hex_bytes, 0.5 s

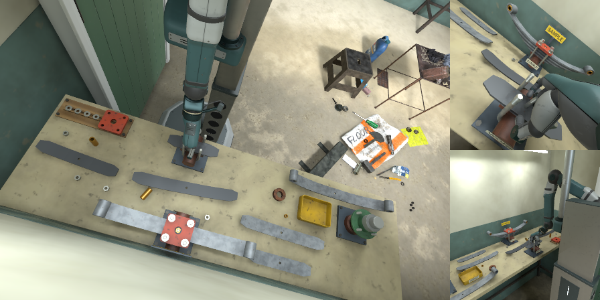R 48 786 325, 14 99 2, -23 5 -97, 30, tips 16 17 108, 16 79 109, 6 45 63. Base. Camera 866, 19 91 37, 98 -21 0

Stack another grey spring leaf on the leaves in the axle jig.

8177F474C800800800AC080780D7FE8007ED7F08007F9866800800800
